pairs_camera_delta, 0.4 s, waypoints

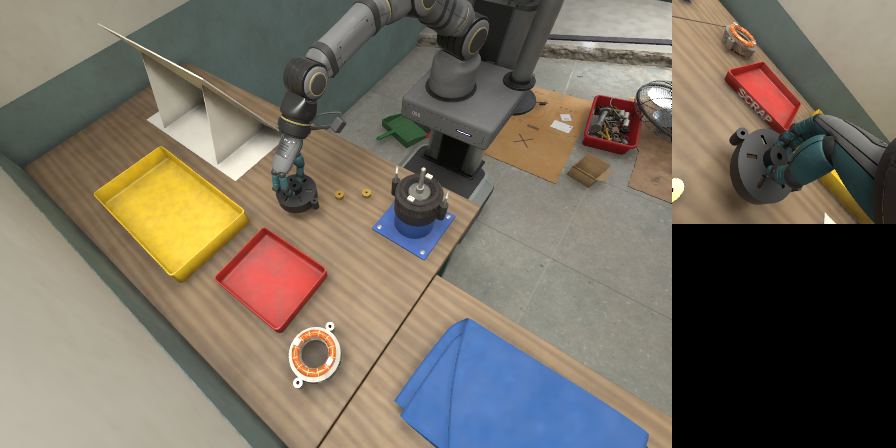R -91 -82 710, 10 54 84, -62 70 -37, 20, tips 12 23 104, 21 55 105, 5 54 105. Base. Camera 1420, -10 -53 -84

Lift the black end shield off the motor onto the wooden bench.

position x=-3 y=+1 z=+3 rotation rx=-0.1 ry=-0.1 rz=+0.1 grip=-15 thumb thumb_x=+4 thumb_y=+21 thumb_z=-7 index index_x=-2 index_y=-12 index_z=-4 middle middle_x=+0 middle_y=-9 middle_z=-4 | base forward=+0 left=+0 turn_left=+0.0
